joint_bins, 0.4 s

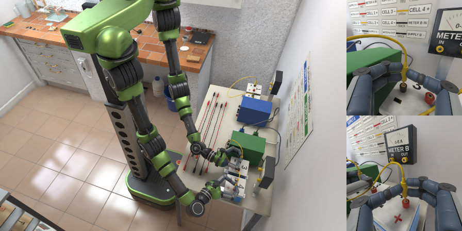R joints 31 13 55 86 -100 -23, 607 -272 140, 87 50 0, 50 -87 1, 5, tips 0 -11 127, 12 11 130, -12 11 130. L joints -50 19 46 -123 -40 -140, 606 -110 139, 92 38 0, 38 -92 -1, 5, tips 0 11 127, 12 -11 129, -12 -10 129. Torso joints 776. Base. Camera 515 -781 1180, -26 60 -76, 94 35 -4

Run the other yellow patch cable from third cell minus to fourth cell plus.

128 134 111 126 129 117 0 128 128 128 128 128 128 128 128 128 129 136 107 116 121 145 0 128 128 128 128 128 128 128 128 128 128 128 128 128
